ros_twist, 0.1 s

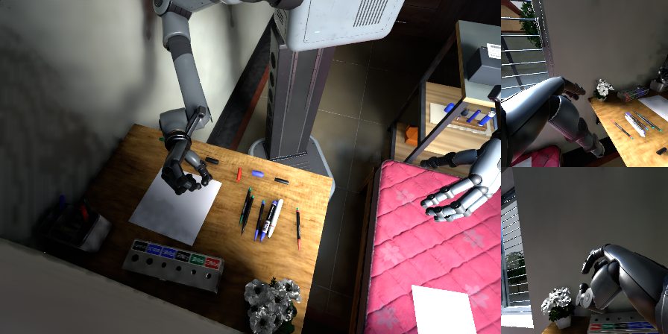R 408 -412 223, 81 50 -31, 58 -55 60, 9, tips 17 29 107, 25 64 109, 6 44 75, -13 40 66. L 522 45 266, -21 -60 -77, -83 52 -18, 96, tips 17 13 122, 29 -106 123, 6 -107 125, -18 -107 121. Base. Camera 686 -356 754, -50 10 -86, 21 98 -1

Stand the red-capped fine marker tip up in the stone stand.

right_twist: {linear: {x: 0.002, y: 0.008, z: -0.003}, angular: {x: -0.08, y: -0.03, z: 0.18}}
right_gripper: {position: 0.009}
right_thumb: {thumb_x: 0.000, thumb_y: 0.000, thumb_z: 0.000}
right_index: {index_x: 0.000, index_y: 0.000, index_z: 0.000}
right_middle: {middle_x: 0.000, middle_y: 0.000, middle_z: 0.000}
right_ring: {ring_x: 0.000, ring_y: 0.000, ring_z: 0.000}
left_twist: {linear: {x: 0.000, y: 0.000, z: 0.000}, angular: {x: 0.00, y: 0.00, z: 0.00}}
left_gripper: {position: 0.096}
left_thumb: {thumb_x: 0.000, thumb_y: 0.000, thumb_z: 0.000}
left_index: {index_x: 0.000, index_y: 0.000, index_z: 0.000}
left_middle: {middle_x: 0.000, middle_y: 0.000, middle_z: 0.000}
left_ring: {ring_x: 0.000, ring_y: 0.000, ring_z: 0.000}
cmd_vel: {linear: {x: 0.000, y: 0.000}, angular: {z: 0.00}}
